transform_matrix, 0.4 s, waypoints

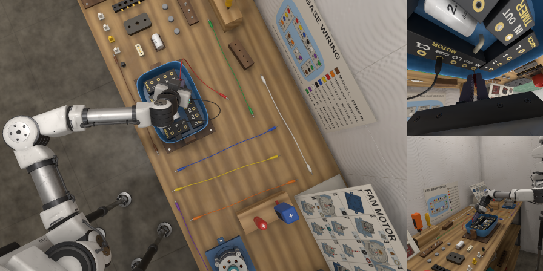R 797 113 954, 59 21 -78, -35 94 -1, 8. Base. Camera 621 -109 1943, 8 5 -100, 58 -82 0
matrix: -0.727 -0.346 0.594 0.797 -0.271 0.938 0.214 0.113 -0.631 -0.006 -0.776 0.954; gripper: 0.008
base: 0.000 0.000 0.000

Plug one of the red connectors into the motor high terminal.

matrix: -0.727 -0.346 0.593 0.797 -0.272 0.938 0.214 0.113 -0.631 -0.006 -0.776 0.944; gripper: 0.000
